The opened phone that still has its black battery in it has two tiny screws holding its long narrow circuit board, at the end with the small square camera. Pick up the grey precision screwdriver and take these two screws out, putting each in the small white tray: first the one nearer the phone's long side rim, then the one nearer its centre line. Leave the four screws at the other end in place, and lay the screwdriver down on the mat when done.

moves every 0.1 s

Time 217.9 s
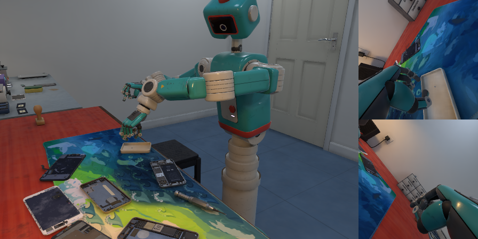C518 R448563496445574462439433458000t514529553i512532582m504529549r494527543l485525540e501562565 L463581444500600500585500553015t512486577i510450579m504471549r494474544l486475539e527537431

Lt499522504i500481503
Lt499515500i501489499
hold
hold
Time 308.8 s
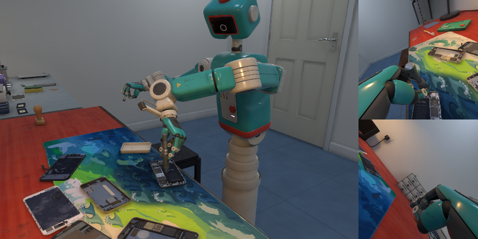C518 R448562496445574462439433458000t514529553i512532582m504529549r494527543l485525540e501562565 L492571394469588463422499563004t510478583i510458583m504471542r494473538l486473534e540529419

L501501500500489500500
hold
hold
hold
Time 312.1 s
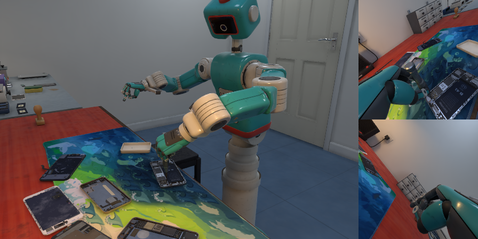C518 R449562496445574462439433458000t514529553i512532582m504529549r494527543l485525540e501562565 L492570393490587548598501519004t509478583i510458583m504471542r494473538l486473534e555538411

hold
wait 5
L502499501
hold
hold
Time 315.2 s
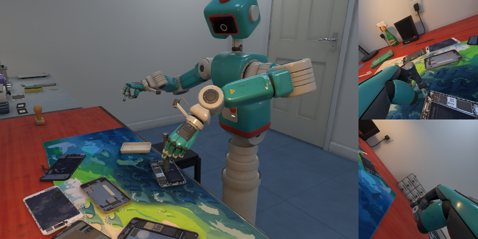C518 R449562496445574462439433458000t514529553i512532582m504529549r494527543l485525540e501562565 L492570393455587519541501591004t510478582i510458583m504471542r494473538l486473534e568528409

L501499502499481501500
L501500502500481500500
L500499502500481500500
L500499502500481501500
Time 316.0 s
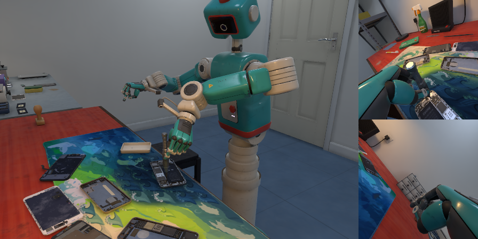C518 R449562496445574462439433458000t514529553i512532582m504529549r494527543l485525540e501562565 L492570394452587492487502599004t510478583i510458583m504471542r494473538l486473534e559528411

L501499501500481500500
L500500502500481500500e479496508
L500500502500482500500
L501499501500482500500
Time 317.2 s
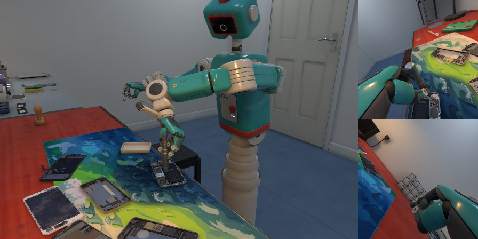C518 R448562496445574462439433458000t514529553i512532582m504529549r494527543l485525540e501562565 L491570394473587460419502559004t510478583i510458583m504471542r494473538l486473534e538530421

hold
L502500500
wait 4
L502499500
L502499499
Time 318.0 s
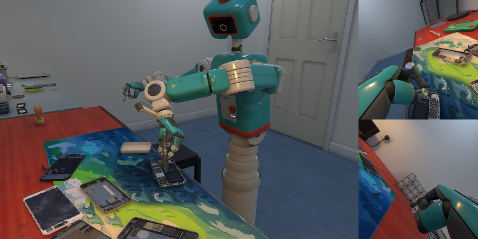C518 R448562496445574462439433458000t514529553i512532582m504529549r494527543l485525540e501562565 L491570394473587459419502558004t510478583i510458583m504471542r494473538l486473534e537530421

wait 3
L502499500
hold
L502498500
hold
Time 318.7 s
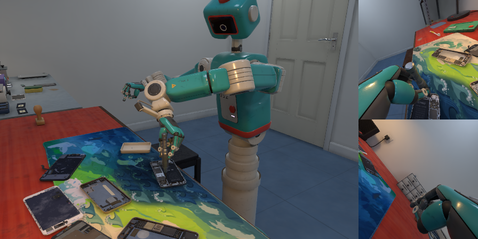C518 R448562496445574462439433458000t514529553i512532582m504529549r494527543l485525540e501562565 L491570393473587459419502558004t510478583i510458583m504471542r494473538l486473534e537530421

hold
L502498501
hold
L502498500
L502498500
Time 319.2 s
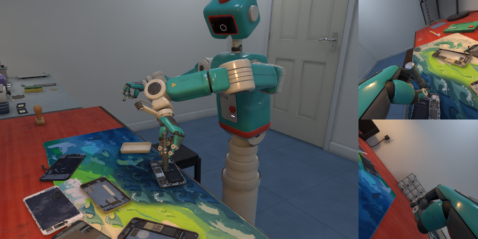C518 R448562496445574462439433458000t514529553i512532582m504529549r494527543l485525540e501562565 L491569393473587459419502558004t510478583i510458583m504471542r494473538l486473534e537530421

L502498500501502501500
L503498500501514501500
L503498500500528500500e522491486
L504498500500534500500
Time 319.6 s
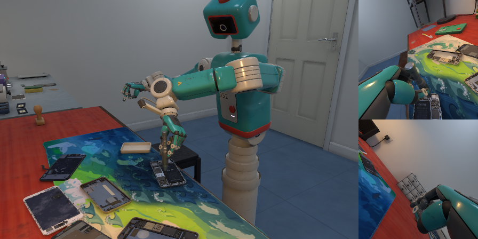C518 R448562496445574462439433458000t514529553i512532582m504529549r494527543l485525540e501562565 L491569393465587466432502573004t510478583i510458583m504471542r494473538l486473534e543528418

L504499500500535501500
L503499499500535501500
L503499499500536500500
L503499499500536500500t500489496e529501491
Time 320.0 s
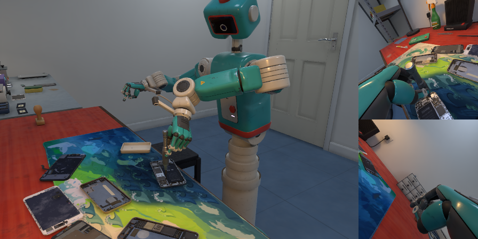C518 R449562496445574462439433458000t514529553i512532582m504529549r494527543l485525540e501562565 L492569394452587488477501597004t510478583i510458583m504471542r494473538l486473534e557527412

L502500499500535501500
L502500498500535501500
L502500498501535500500
L501500499501535499500
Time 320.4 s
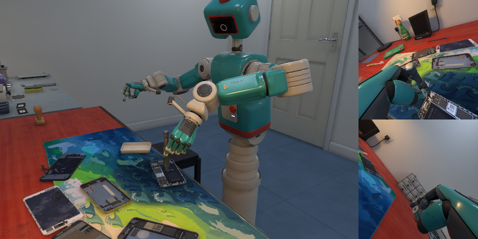C518 R449562496445574462439433458000t514529553i512532582m504529549r494527543l485525540e501562565 L492569393452587514528500596004t509478582i510458583m504471542r494473538l486473534e568529409

L501499499500535500500
L501499499500535500500
L500499499500534500500
L499499499500535501500
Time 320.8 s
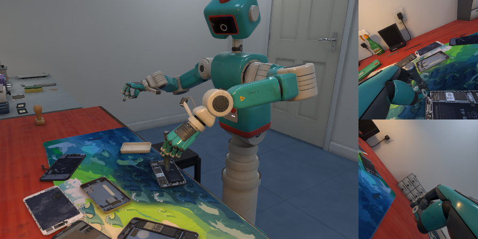C518 R449562496445574462439433458000t514529553i512532582m504529549r494527543l485525540e501562565 L493569393465587535570500571004t509478582i510458583m504471542r494473538l486473534e569531409

L499500500500536501500t503489497
L499500501500536501500
L499500502500535500500
L500499503500524501500
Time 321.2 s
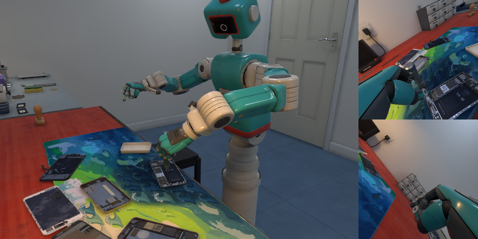C518 R449562496445574462439433458000t514529553i512532582m504529549r494527543l485525540e501562565 L492569393486586549596500528004t510478583i510458583m504471542r494473538l486473534e558537410

L501499503
hold
hold
Lt500489497
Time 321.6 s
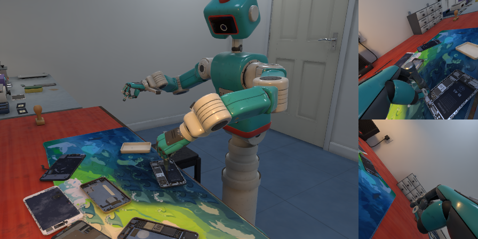C518 R449562496445574462439433458000t514529553i512532582m504529549r494527543l485525540e501562565 L492569393489586550598501520004t510478583i510458583m504471542r494473538l486473534e555538411

hold
hold
hold
hold
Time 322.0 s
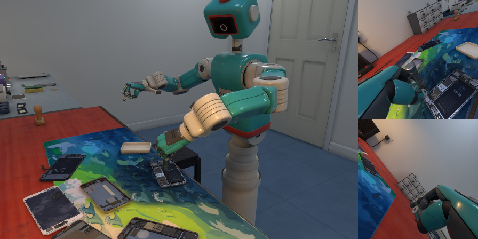C518 R449562496445574462439433458000t514529553i512532582m504529549r494527543l485525540e501562565 L492569393489586550598501520004t509478583i510458583m504471542r494473538l486473534e555538411

hold
L502499503
hold
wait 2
L501500501
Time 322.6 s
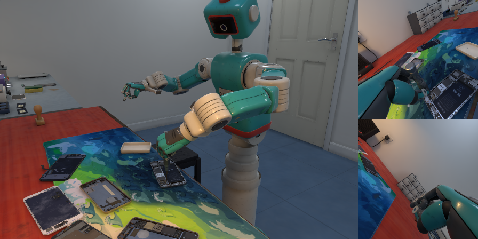C518 R449562496445574462439433458000t514529553i512532582m504529549r494527543l485525540e501562565 L492569393489586550598501520004t509478583i510458583m504471542r494473538l486473534e556538411

L501500500
L501501500
L502502501
L502502502
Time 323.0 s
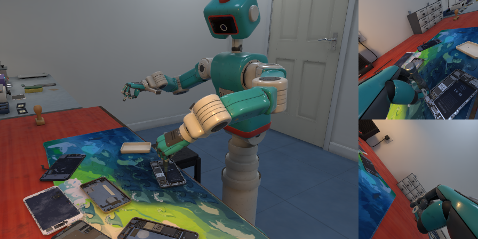C518 R449562496445574462439433458000t514529553i512532582m504529549r494527543l485525540e501562565 L492570393489586550598501520004t509478583i510458583m504471542r494473538l486473534e555538411

L502502502
hold
L501501502
hold
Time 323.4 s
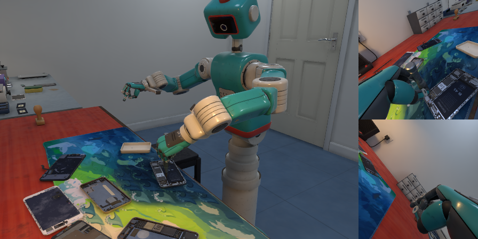C518 R449562496445574462439433458000t514529553i512532582m504529549r494527543l485525540e501562565 L492570393489586550598501520004t510478583i510459583m504471542r494473538l486473534e555539411

hold
hold
L502498501
L502496501
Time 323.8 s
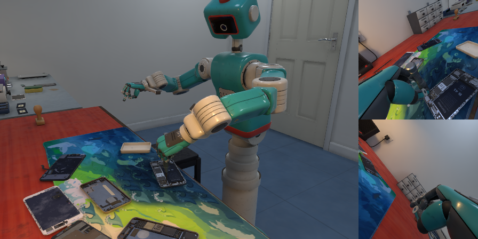C518 R449563496445574462439433458000t514529553i512532582m504529549r494527543l485525540e501562565 L492570393489586550598501520004t509479583i510459583m504471542r494473538l486473534e555539411

hold
hold
L502498502t503489496i502511496
hold
hold
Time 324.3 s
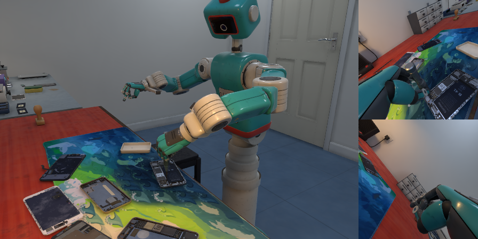C518 R449562496445574462439433458000t514529553i512532582m504529549r494527543l485525540e501562565 L492569393489586550598501520004t510479583i510459583m504471542r494473538l486473534e555538411

hold
Lt500489497
hold
hold
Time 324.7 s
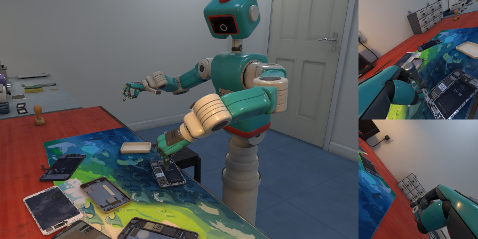C518 R449562496445574462439433458000t514529553i512532582m504529549r494527543l485525540e501562565 L492569393489586550598501520004t510479583i510459583m504471542r494473538l486473534e555538411

L501500501499500499500
L500500500498500499500
L500500501498500499500
hold
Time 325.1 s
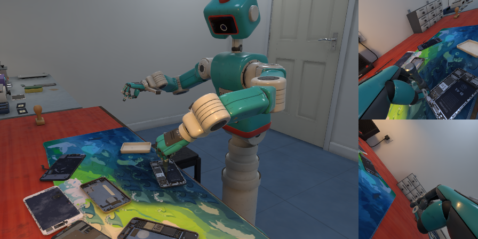C518 R449562496445574462439433458000t514529553i512532582m504529549r494527543l485525540e501562565 L492570392490587548598500520004t510479583i510459583m504471542r494473538l486473534e554538411

L502499502
hold
hold
hold
L502500503
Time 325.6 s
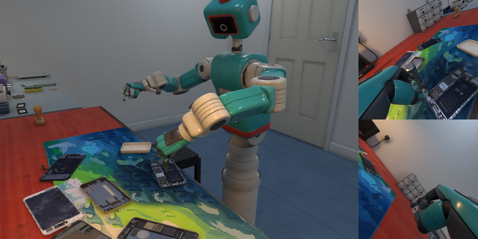C518 R449562496445574462439433458000t514529553i512532582m504529549r494527543l485525540e501562565 L492570392491587548598500520004t510479583i510459583m504471542r494473538l486473534e554538411

L503500503
L503500503
hold
L502501502
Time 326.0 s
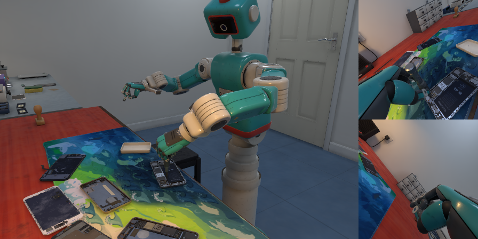C518 R449562496445574462439433458000t514529553i512532582m504529549r494527543l485525540e501562565 L492570393491587548598500520004t510479583i510459583m504471542r494473538l486473534e555538411

L501502501
hold
hold
L502501502
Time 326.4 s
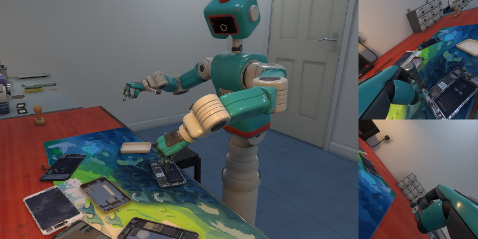C518 R449562496445574462439433458000t514529553i512532582m504529549r494527543l485525540e501562565 L492570393490587548598500520004t510479583i510459583m504471542r494473538l486473534e555538411

hold
hold
Lt501488496i501509497
hold
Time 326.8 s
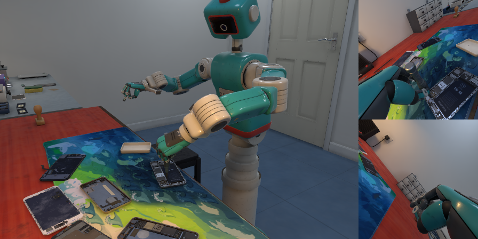C518 R449562496445574462439433458000t514529553i512532582m504529549r494527543l485525540e501562565 L492570393490587548598500520004t510479583i510459583m504471542r494473538l486473534e555538411

hold
hold
L502500502500499500500
L502500501500493500500
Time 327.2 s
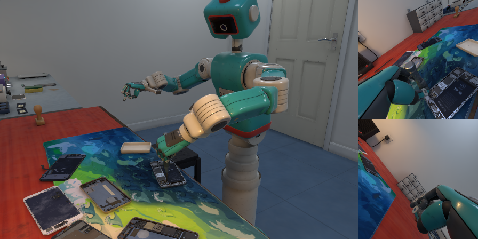C518 R449562496445574462439433458000t514529553i512532582m504529549r494527543l485525540e501562565 L492570393490587548598500522004t511478583i510458583m504471542r494473538l486473534e556538411

L502501501500486500500
L502500502500482500500
L502500502500481500500
L502500502500481500500
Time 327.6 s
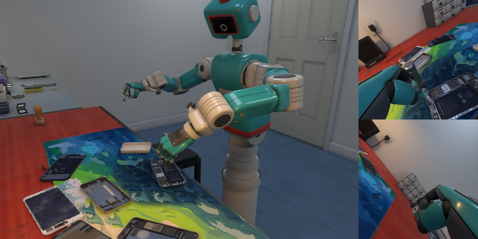C518 R449562496445574462439433458000t514529553i512532582m504529549r494527543l485525540e501562565 L492571393478587544589500545004t511478582i510458583m504471542r494473538l486473534e563537409

L502501502500481500500t499489497i502511497e511489499
L502501502500481500500
L502500502500481500500
L502500503500481500500
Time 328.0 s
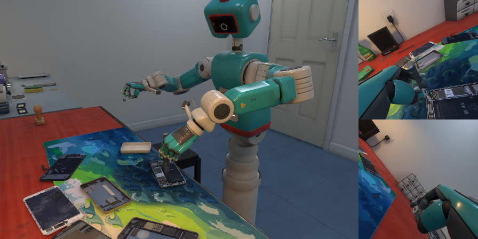C518 R449562496445574462439433458000t514529553i512532582m504529549r494527543l485525540e501562565 L492570393467587536573499568004t510478583i511458583m504471542r494473538l486473534e568532409

L501501502500482500500
L501501502500482500500
L502501502500481500500
L502501502500481500500
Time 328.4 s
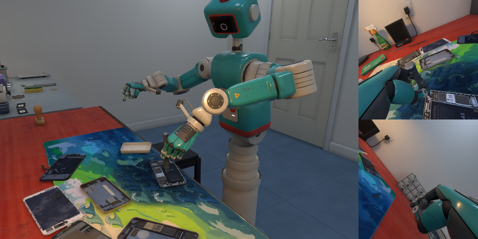C518 R449562496445574462439433458000t514529553i512532582m504529549r494527543l485525540e501562565 L492571393459587526553499585004t510478583i511458583m504471542r494473538l486473534e569529409

L501500502500481500500
L501500502500481500500
L501501501500481500500
L501501501500481500500t502489496i501511496
